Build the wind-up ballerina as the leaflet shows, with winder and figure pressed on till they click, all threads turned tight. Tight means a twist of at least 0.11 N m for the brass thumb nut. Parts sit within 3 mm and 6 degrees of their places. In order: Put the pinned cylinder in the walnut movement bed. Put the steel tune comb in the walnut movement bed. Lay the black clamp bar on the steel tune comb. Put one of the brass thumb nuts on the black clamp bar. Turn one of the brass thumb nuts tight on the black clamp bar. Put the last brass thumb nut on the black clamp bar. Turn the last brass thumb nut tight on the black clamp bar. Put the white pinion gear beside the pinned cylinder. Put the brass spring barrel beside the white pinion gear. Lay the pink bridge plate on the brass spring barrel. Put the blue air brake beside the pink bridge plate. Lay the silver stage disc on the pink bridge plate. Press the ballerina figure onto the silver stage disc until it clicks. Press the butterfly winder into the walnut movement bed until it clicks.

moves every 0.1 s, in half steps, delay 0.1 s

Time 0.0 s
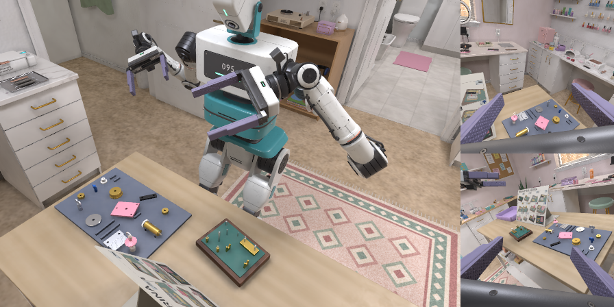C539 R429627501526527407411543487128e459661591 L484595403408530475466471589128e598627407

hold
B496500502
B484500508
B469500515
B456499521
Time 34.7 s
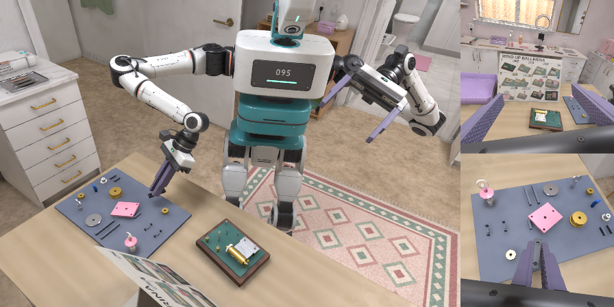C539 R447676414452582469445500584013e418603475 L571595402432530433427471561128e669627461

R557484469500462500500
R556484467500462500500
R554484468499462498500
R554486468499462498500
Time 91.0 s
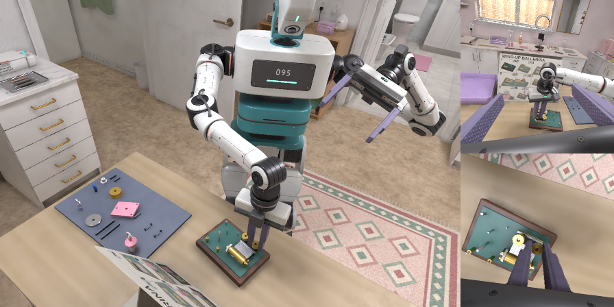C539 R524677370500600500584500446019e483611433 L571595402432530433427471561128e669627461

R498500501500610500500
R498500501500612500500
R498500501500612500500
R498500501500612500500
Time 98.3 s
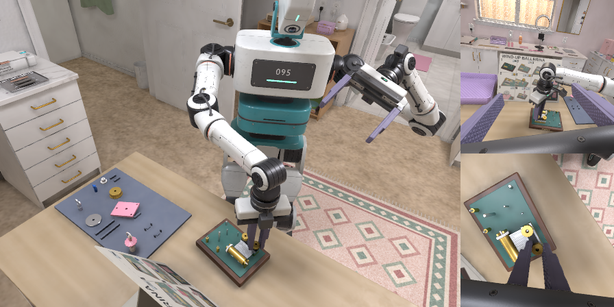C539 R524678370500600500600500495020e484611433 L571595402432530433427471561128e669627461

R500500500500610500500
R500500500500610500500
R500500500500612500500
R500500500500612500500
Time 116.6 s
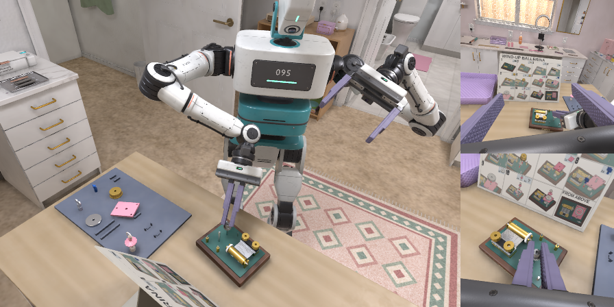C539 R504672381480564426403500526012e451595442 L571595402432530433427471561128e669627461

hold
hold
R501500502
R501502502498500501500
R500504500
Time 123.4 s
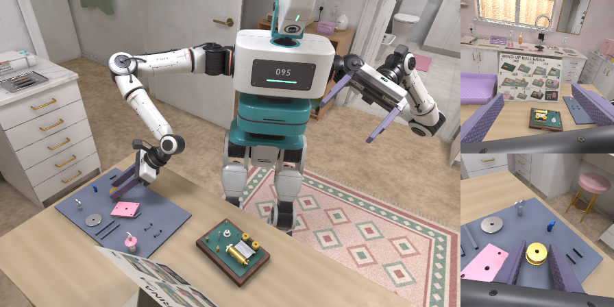C539 R409685423425564485480500598044e416603480 L571595402432530433427471561128e669627461

R500500500
R500500500500500500494
hold
R500500500500500500494
hold
R500490500
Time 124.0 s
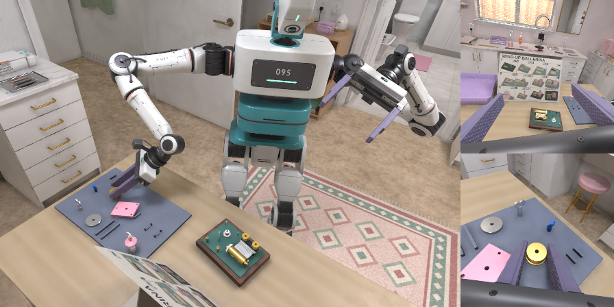C539 R409685423425564485480500598037e416603480 L571595402432530433427471561128e669627461

R502474499
R519458488500496500500
R550450474500492500500
R576450459500486500500
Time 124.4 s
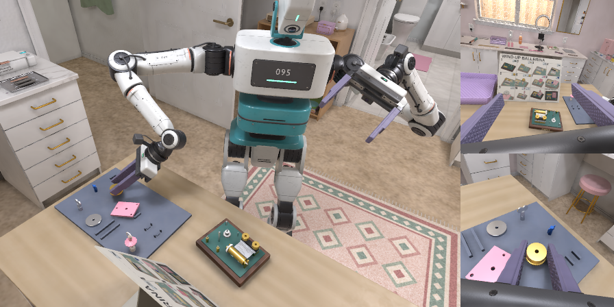C539 R414677420426564483477500597037e416601479 L571595402432530433427471561128e669627461

R589458452500482500500e532482440
R594464450500482500500e538480433
R596468449500482500500e543482434
R597472447500482500500e547486434
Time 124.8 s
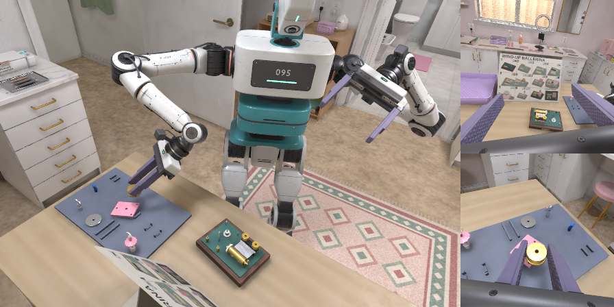C539 R434669410428564473464500593037e424597466 L571595402432530433427471561128e669627461

R597474447500480500500e554488436
R599480446500480500500e556486439
R599484446498480501500
R599490446500480500500
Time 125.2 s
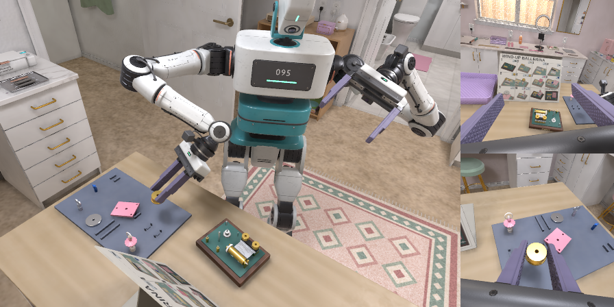C539 R456664398433564463451500587037e437594452 L571595402432530433427471561128e669627461

R600496448500480500500
R602500447499480498500
R601502445499480498500e570498459
R597504447500480500500
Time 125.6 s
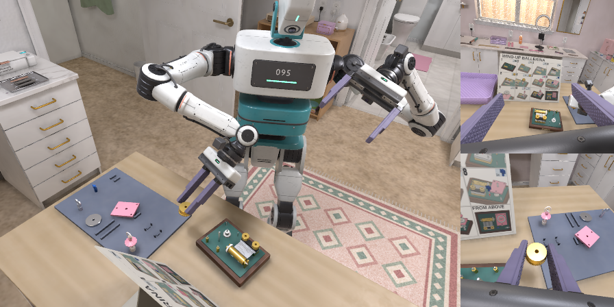C539 R478664386439565454439499579037e452595441 L571595402432530433427471561128e669627461

R592506451498480501500
R578506458499482498500
R557506469499488498500
R534508482499492498500
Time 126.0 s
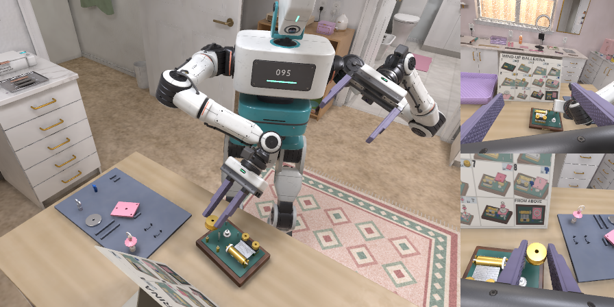C539 R495665377445564447430499572037e465597436 L571595402432530433427471561128e669627461

R518514491
R505514496
R502510499
R500504500
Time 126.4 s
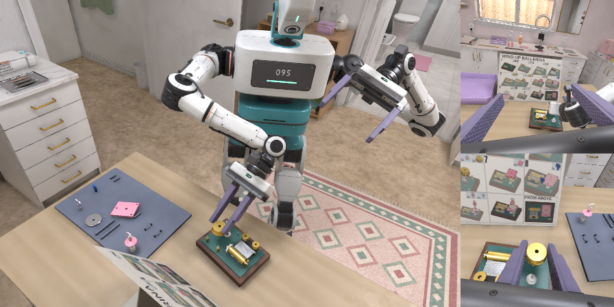C539 R497668376446565446429500570037e467598436 L571595402432530433427471561128e669627461

R500502500
hold
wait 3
R501502502
R501506502
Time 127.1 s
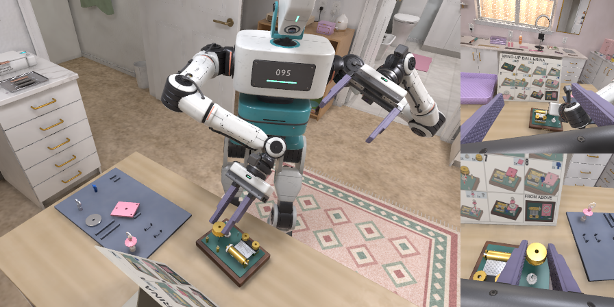C539 R497668376446565446429500570037e467599436 L571595402432530433427471561128e669627461

R500508500
R500508500
R500508500
R500512500
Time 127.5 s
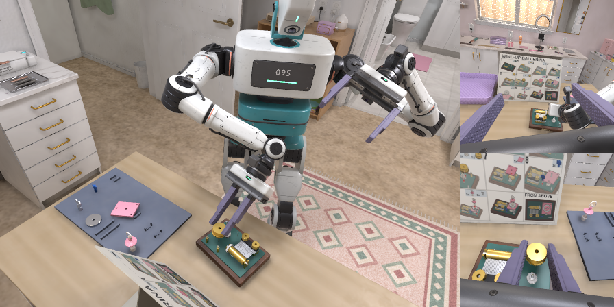C539 R497670376446565446429500570037e467600435 L571595402432530433427471561128e669627461

R500516500
R500522500
R500524500
R500526500
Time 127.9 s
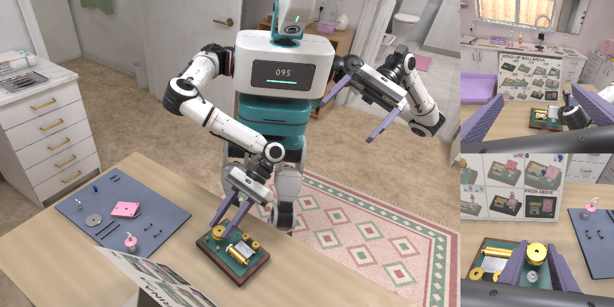C539 R497673376446565446429500570037e467602435 L571595402432530433427471561128e669627461

R501526502
R500520500
R500514500
R500510500
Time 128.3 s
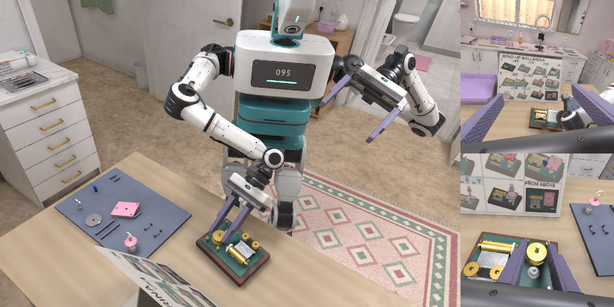C539 R497679376446565446429500570037e468605435 L571595402432530433427471561128e669627461

R500508500
hold
hold
hold
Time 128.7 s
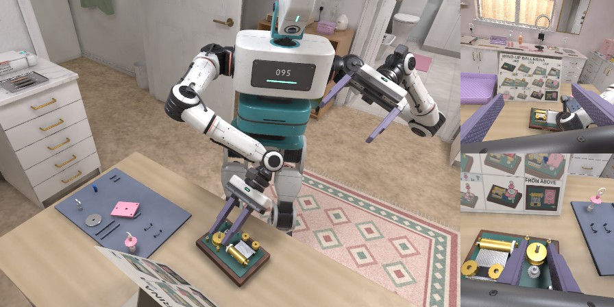C539 R497680376446565446429500570037e469606435 L571595402432530433427471561128e669627461

R500500500500500500510
R500500500500500500505
hold
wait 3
R500492500
